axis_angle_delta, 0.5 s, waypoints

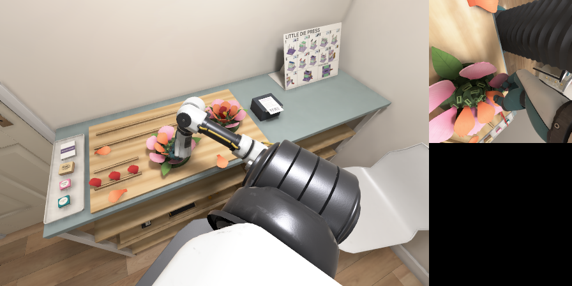R 417 -283 95, 70 34 -63, -72 37 -59, 0, tips 19 41 124, 16 63 124, 7 45 63, -11 43 56, -22 42 51. Base. Head -53 53. Camera 37 -64 691, 36 -48 -80, -80 -60 0

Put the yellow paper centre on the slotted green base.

position: -4.6 -1.4 3.9; rotation: 0.30 -0.88 0.37 0.1; gripper: 0.5; thumb: -0.2 -0.9 0.1; index: 0.0 0.0 0.1; middle: 0.0 -0.1 0.6; ring: 0.0 0.0 0.2; little: 0.1 -0.2 0.3
base: 0.0 0.0 0.0
